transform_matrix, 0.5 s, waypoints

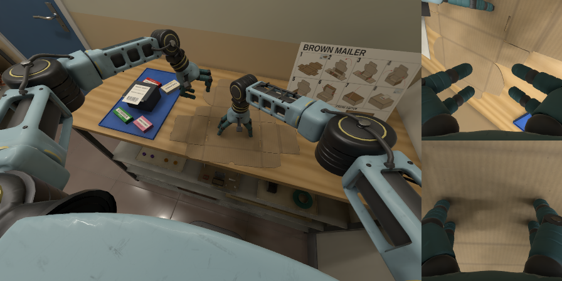R 535 38 875, 0 0 -100, -22 98 0, 112, tips 19 -67 131, 19 66 131, -19 66 131, -19 -67 131. L 600 205 985, 19 -40 -90, -38 81 -45, 47, tips 19 32 116, 19 -32 116, -19 -32 116, -19 32 116. Base. Head 17 57. Camera 120 21 1425, 52 15 -84, 29 -96 0
right matrix: -0.975 -0.222 -0.004 0.535 -0.222 0.975 0.000 0.038 0.004 0.001 -1.000 0.875; gripper: 0.112; thumb: 0.019 -0.067 0.131; index: 0.019 0.066 0.131; middle: -0.019 0.066 0.131; ring: -0.019 -0.067 0.131
left matrix: -0.905 -0.380 0.190 0.600 -0.425 0.811 -0.403 0.205 -0.001 -0.446 -0.895 0.985; gripper: 0.047; thumb: 0.019 0.032 0.116; index: 0.019 -0.032 0.116; middle: -0.019 -0.032 0.116; ring: -0.019 0.032 0.116
base: 0.000 0.000 0.000
head: 0.291 1.000

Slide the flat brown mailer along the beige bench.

right matrix: -0.991 -0.132 -0.005 0.484 -0.132 0.991 0.000 0.043 0.005 0.000 -1.000 0.866; gripper: 0.105; thumb: 0.019 -0.066 0.131; ring: -0.019 -0.066 0.131
left matrix: -0.905 -0.380 0.189 0.602 -0.425 0.810 -0.403 0.205 0.000 -0.445 -0.895 0.983; thumb: 0.019 0.033 0.115; middle: -0.019 -0.033 0.116; ring: -0.019 0.032 0.115
head: 0.290 1.000
